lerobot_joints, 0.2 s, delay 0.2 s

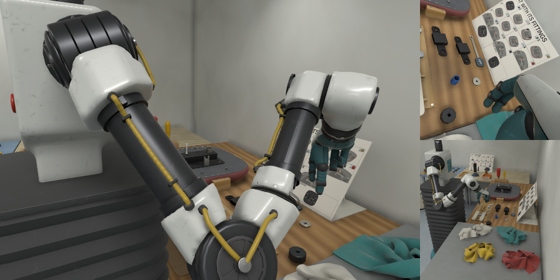R joints 20 35 125 60 -99 -12, 442 -263 238, -1 0 -100, 71 70 -1, 48, tips 15 15 124, 24 78 125, 6 78 125, -10 40 66, -21 39 59. Torso joints 399. Base. Camera -32 -616 473, 48 84 -26, 87 -49 2
{"j1.pos": 19.5, "j2.pos": 35.3, "j3.pos": 124.8, "j4.pos": 60.4, "j5.pos": -99.4, "j6.pos": -12.2, "grip.pos": 50, "thumb_x.pos": 15.0, "thumb_y.pos": 15.0, "thumb_z.pos": 124.4, "index_x.pos": 24.0, "index_y.pos": 77.8, "index_z.pos": 125.5, "middle_x.pos": 6.1, "middle_y.pos": 78.1, "middle_z.pos": 125.4, "ring_x.pos": -10.0, "ring_y.pos": 40.3, "ring_z.pos": 65.8, "little_x.pos": -21.2, "little_y.pos": 39.4, "little_z.pos": 59.1, "t1.pos": 398.9, "forward.pos": 0.0, "left.pos": 0.0, "turn_left.pos": 0.0}

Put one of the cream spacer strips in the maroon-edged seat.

{"j1.pos": 19.5, "j2.pos": 35.4, "j3.pos": 124.6, "j4.pos": 60.4, "j5.pos": -99.3, "j6.pos": -12.4, "grip.pos": 50, "thumb_x.pos": 15.2, "thumb_y.pos": 14.8, "thumb_z.pos": 124.5, "index_x.pos": 23.9, "index_y.pos": 77.9, "index_z.pos": 125.6, "middle_x.pos": 6.3, "middle_y.pos": 77.3, "middle_z.pos": 124.9, "ring_x.pos": -10.1, "ring_y.pos": 40.5, "ring_z.pos": 65.9, "little_x.pos": -21.0, "little_y.pos": 39.4, "little_z.pos": 59.1, "t1.pos": 398.9, "forward.pos": -33.8, "left.pos": 74.3, "turn_left.pos": -0.7}
